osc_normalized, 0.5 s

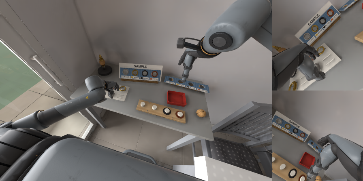R 495 -99 336, 0 0 -100, 100 0 0, 96, tips 17 -13 122, 29 106 123, 6 107 125, -18 107 121. L 472 282 68, -1 0 -100, -100 5 1, 60, tips 17 -8 124, 27 -85 125, 6 -85 124, -13 -40 66. Base. Camera 123 20 596, 61 17 -78, 26 -96 0

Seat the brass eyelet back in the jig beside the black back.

[0.000, 0.000, 0.000, 0.000, 0.000, 0.000, -1.00, 0.000, 0.000, 0.000, 0.000, 0.000, 0.000, 0.000, 0.000, 0.000, 0.000, 0.000, 0.000, 0.037, 0.749, -0.040, -0.002, 0.004, 0.116, -0.25, 0.000, 0.000, 0.000, 0.000, 0.000, 0.000, 0.000, 0.000, 0.000, 0.000, 0.000, 0.000, 0.000, 0.000, 0.000]
